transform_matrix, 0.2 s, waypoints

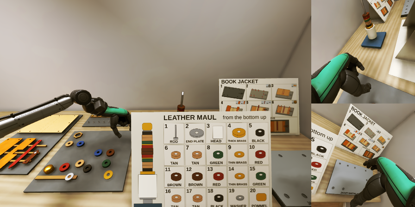R 379 -425 251, 0 0 -100, 97 -26 0, 96, tips 15 -12 123, 21 106 124, 4 106 125, -13 107 122, -28 104 102. L 541 169 106, -14 -18 -97, -76 65 -1, 25, tips 15 -19 124, 15 -75 125, 6 -44 74, -10 -41 66, -22 -39 59. Base. Camera 158 7 465, 87 6 -49, 7 -100 -1
right matrix: 0.260 0.966 -0.004 0.379 0.966 -0.260 0.002 -0.425 0.001 -0.005 -1.000 0.251; gripper: 0.096; thumb: 0.015 -0.012 0.123; index: 0.021 0.106 0.124; middle: 0.004 0.106 0.125; ring: -0.013 0.107 0.122; little: -0.028 0.104 0.102
left matrix: -0.630 -0.763 -0.144 0.541 -0.741 0.646 -0.183 0.169 0.233 -0.008 -0.972 0.106; gripper: 0.025; thumb: 0.015 -0.019 0.124; index: 0.015 -0.075 0.125; middle: 0.006 -0.044 0.074; ring: -0.010 -0.041 0.066; little: -0.022 -0.039 0.059
base: 0.000 0.000 0.000

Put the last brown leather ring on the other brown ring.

right matrix: 0.252 0.968 -0.009 0.379 0.968 -0.252 0.000 -0.426 -0.002 -0.009 -1.000 0.251
left matrix: -0.714 -0.687 -0.132 0.505 -0.678 0.726 -0.110 0.229 0.172 0.011 -0.985 0.056; gripper: 0.026; ring: -0.010 -0.040 0.065; little: -0.021 -0.039 0.059
base: -0.001 0.000 -0.001
